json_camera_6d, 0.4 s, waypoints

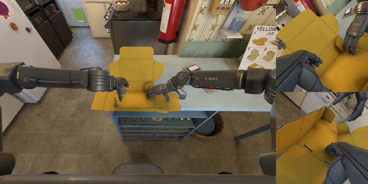R 117 41 644, -3 59 80, -99 -10 4, 81, tips 15 -21 97, 17 99 98, 3 100 99, -11 100 96, -25 100 76. L -71 1 547, 12 62 77, -27 77 -58, 75, tips 13 5 105, 18 -83 105, 3 -83 105, -11 -84 102, -23 -81 89. Base. Head 0 52. Camera 1345, 0 -60 -80
{"right": {"position": [0.117, 0.041, 0.644], "rotation": [-0.109, 0.798, -0.593, -0.994, -0.102, 0.044], "gripper": 0.081, "thumb": [0.015, -0.021, 0.097], "index": [0.017, 0.099, 0.098], "middle": [0.003, 0.100, 0.099], "ring": [-0.011, 0.100, 0.096], "little": [-0.025, 0.100, 0.076]}, "left": {"position": [-0.071, 0.001, 0.547], "rotation": [0.954, 0.143, -0.263, -0.274, 0.769, -0.578], "gripper": 0.075, "thumb": [0.013, 0.005, 0.105], "index": [0.018, -0.083, 0.105], "middle": [0.003, -0.083, 0.105], "ring": [-0.011, -0.084, 0.102], "little": [-0.023, -0.081, 0.089]}, "base": [0.000, 0.000, 0.000], "head": [0.002, 0.909]}

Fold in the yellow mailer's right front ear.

{"right": {"position": [0.120, 0.047, 0.648], "rotation": [-0.102, 0.794, -0.599, -0.995, -0.083, 0.060], "gripper": 0.081, "thumb": [0.016, -0.021, 0.097], "index": [0.018, 0.099, 0.098], "middle": [0.006, 0.085, 0.103], "ring": [-0.011, 0.100, 0.096], "little": [-0.026, 0.101, 0.073]}, "left": {"position": [-0.054, 0.037, 0.603], "rotation": [0.985, -0.002, -0.173, -0.103, 0.795, -0.598], "gripper": 0.075, "thumb": [0.013, 0.005, 0.105], "index": [0.018, -0.083, 0.105], "middle": [0.003, -0.083, 0.105], "ring": [-0.011, -0.084, 0.102], "little": [-0.023, -0.083, 0.088]}, "base": [0.000, 0.000, 0.000], "head": [0.001, 0.908]}
